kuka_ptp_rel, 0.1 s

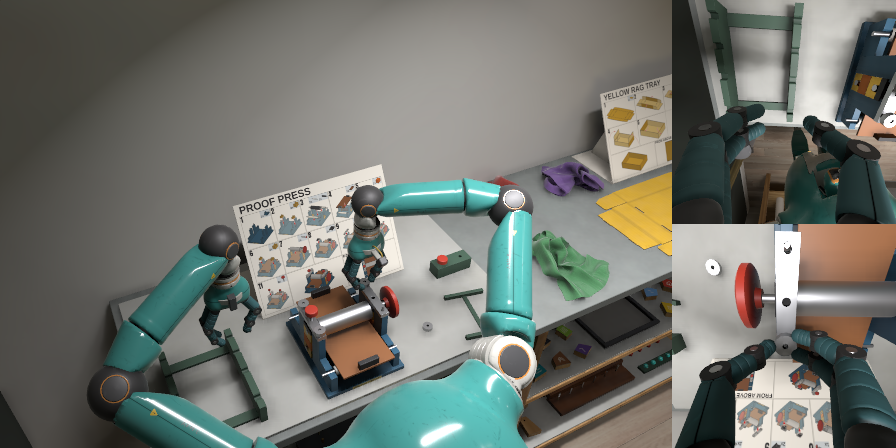R joints 154 73 -107 105 -58 86 150, 474 -185 161, 1 -1 -100, 6 100 -1, 16, tips 0 -17 144, 12 16 146, -12 15 145. L joints 133 70 -67 102 -62 109 -28, 448 167 222, -1 1 -100, -12 -99 -1, 42, tips 0 30 145, 12 -29 147, -12 -29 147. Torso joints 375. Base. Camera -371 443 1177, 65 -42 -63, -54 -84 0

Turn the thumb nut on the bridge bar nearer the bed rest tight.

R: PTP_REL {A1 -0.06, A2 -0.02, A3 0.09, A4 -0.01, A5 -0.07, A6 0.10, A7 0.46}
R: GRIP(18.6)
R: SET_thumb({thumb_x 0.0, thumb_y -1.6, thumb_z 0.2})
R: SET_index({index_x 0.0, index_y 1.4, index_z 0.1})
R: SET_middle({middle_x 0.0, middle_y 1.3, middle_z 0.1})
